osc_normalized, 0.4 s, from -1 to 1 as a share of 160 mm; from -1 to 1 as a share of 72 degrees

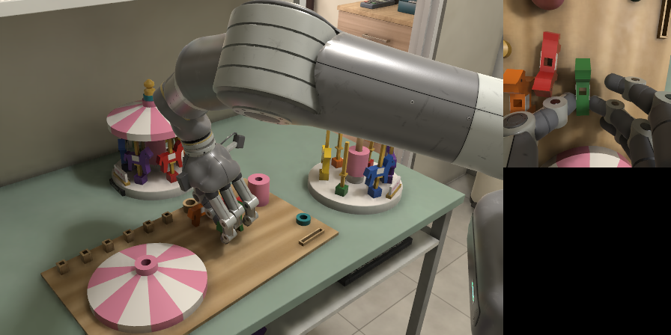R 588 -157 55, -21 -13 -97, -89 45 13, 12, tips 0 -25 176, 30 30 178, 0 11 176, -30 30 178. Base. Camera 273 569 635, 29 -82 -50, -94 -34 1

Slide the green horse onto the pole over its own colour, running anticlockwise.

[0.000, 0.001, 0.029, 0.000, 0.000, 0.000, 1.00, 0.000, 0.006, -0.001, 0.000, 0.000, 0.000, 0.000, -0.022, -0.015, 0.000, 0.000, 0.000, 0.000, 0.000, 0.000]
